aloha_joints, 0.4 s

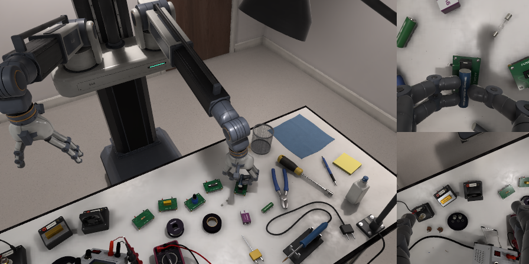R joints 19 106 180 0 -106 -90, 598 -354 306, 0 0 -100, 33 95 0, 126, tips 0 -75 146, 12 74 147, -12 74 147. L joints -2 81 264 -6 -75 49, 751 177 40, 10 11 -99, -68 -72 -14, 8, tips 0 14 129, 12 -11 131, -12 -11 131. Torso joints 641. Camera 1232 -227 877, -64 32 -69, 47 88 -3
[-0.028, 1.413, 0.264, -0.112, -1.316, 0.859, 0.06, 0.000, 0.014, 0.129, 0.012, -0.011, 0.131, -0.012, -0.011, 0.131, 0.324, 1.842, 0.180, 0.001, -1.845, -1.563, 1.00, 0.000, -0.075, 0.146, 0.012, 0.074, 0.147, -0.012, 0.074, 0.147, 0.641]

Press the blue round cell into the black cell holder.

[-0.034, 1.404, 0.267, -0.123, -1.296, 0.855, 0.00, 0.000, 0.005, 0.124, 0.012, -0.004, 0.127, -0.012, -0.004, 0.127, 0.324, 1.842, 0.180, 0.001, -1.845, -1.563, 1.00, 0.000, -0.075, 0.146, 0.012, 0.074, 0.147, -0.012, 0.074, 0.147, 0.641]
